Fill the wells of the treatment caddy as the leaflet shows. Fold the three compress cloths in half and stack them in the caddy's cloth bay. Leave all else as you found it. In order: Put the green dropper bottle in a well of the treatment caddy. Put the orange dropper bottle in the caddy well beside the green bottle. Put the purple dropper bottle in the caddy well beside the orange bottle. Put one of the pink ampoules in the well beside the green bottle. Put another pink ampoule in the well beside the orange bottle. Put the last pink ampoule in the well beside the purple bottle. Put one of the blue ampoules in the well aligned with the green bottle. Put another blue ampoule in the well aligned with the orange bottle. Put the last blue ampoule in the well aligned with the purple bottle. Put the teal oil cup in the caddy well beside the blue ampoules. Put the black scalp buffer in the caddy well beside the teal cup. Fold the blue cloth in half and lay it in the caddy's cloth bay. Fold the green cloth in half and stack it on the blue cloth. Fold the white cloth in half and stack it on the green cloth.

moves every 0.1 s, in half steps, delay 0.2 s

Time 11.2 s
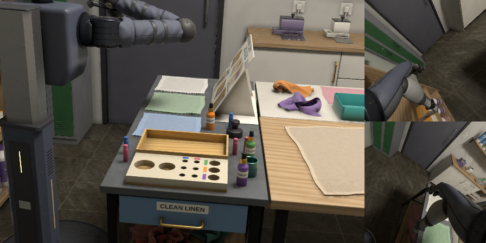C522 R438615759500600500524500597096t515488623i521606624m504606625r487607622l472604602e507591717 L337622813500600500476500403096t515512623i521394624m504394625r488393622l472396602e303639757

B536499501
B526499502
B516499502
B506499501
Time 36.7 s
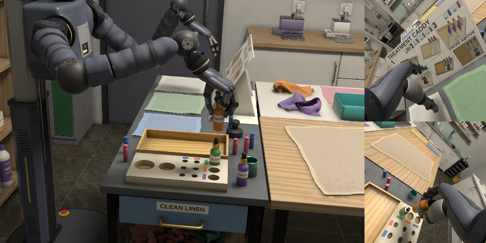C522 R530622566500600500599500490024t515527624i524566625m506567625r490543556l478541551e430594553 L524622746500600500401500511096t515512623i521394624m504394625r488393622l472396602e462639773

R497552487
R500554497e490512498
R500554500e493508498
R498554501
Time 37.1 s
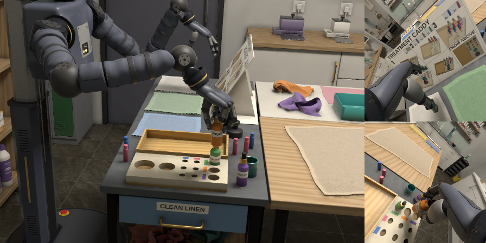C522 R529632562500600500599500490024t515527624i524566625m506567625r490543556l478541551e427596552 L524622746500600500401500511096t515512623i521394624m504394625r487393622l472396602e462639773

R498554501
R500550500
R500544500
R500532500
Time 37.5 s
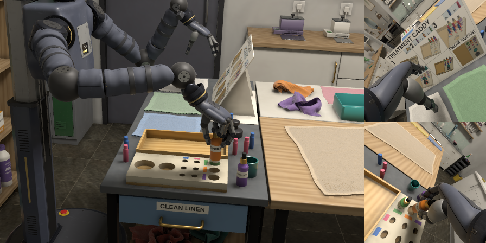C522 R529644562500600500599500490024t515527624i524566625m506567625r490543556l478541551e426599552 L524622746500600500401500511096t515512623i521394624m504394625r488393622l472396602e462639773

R501520502
hold
R498502501
hold
